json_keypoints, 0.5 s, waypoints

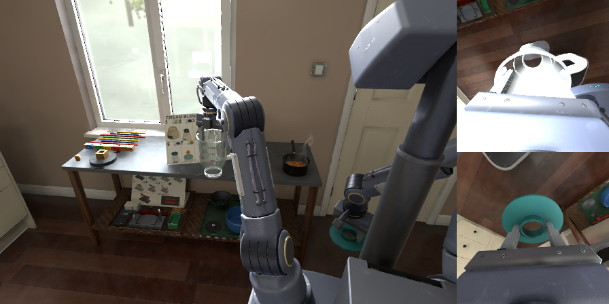R 342 -34 149, 23 -12 -97, 46 89 0, 55. L 414 498 367, 0 0 -100, -9 -100 0, 80. Base. Camera -398 141 811, 83 30 -48, 34 -94 0
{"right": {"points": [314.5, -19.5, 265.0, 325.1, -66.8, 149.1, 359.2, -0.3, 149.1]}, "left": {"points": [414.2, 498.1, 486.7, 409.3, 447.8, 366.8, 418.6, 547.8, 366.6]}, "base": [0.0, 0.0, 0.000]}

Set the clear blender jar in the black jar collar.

{"right": {"points": [314.5, -19.5, 265.2, 327.3, -62.5, 149.3, 356.8, -4.9, 149.3]}, "left": {"points": [414.0, 498.0, 487.8, 409.0, 445.9, 368.0, 418.7, 549.2, 367.6]}, "base": [7.3, -7.7, 0.002]}
